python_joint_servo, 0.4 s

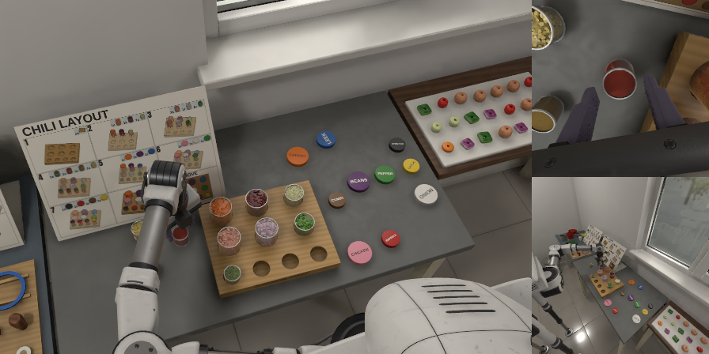R joints -77 97 90 102 84 88 133, 698 218 60, 0 0 -100, 38 -93 0, 49. Torso joints 568. Base. Camera 109 241 1165, 50 -20 -84, -33 -94 3
arm.servo_j([-1.338, 1.688, 1.577, 1.781, 1.457, 1.537, 2.314])
arm.gripper.move(0.049)
torso.move(0.568)
base.move(0.000, 0.000, 0.000)

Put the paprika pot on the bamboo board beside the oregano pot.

arm.servo_j([-1.340, 1.663, 1.609, 1.788, 1.489, 1.511, 2.310])
